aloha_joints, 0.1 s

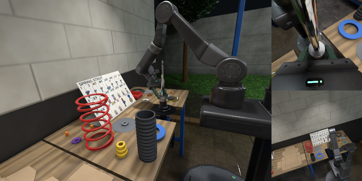R joints 6 53 88 17 82 16, 407 -34 115, -61 35 -71, 51 86 -1, 58. Torso joints 518. Base. Camera 164 751 418, 47 -83 -30, -88 -47 -8
[0.101, 0.924, 1.529, 0.295, 1.424, 0.277, 0.52, 0.518, 0.000, 0.000, 0.000]

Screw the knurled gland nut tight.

[0.191, 0.899, 1.572, 0.441, 1.367, 0.388, 0.43, 0.518, 0.000, 0.000, 0.000]
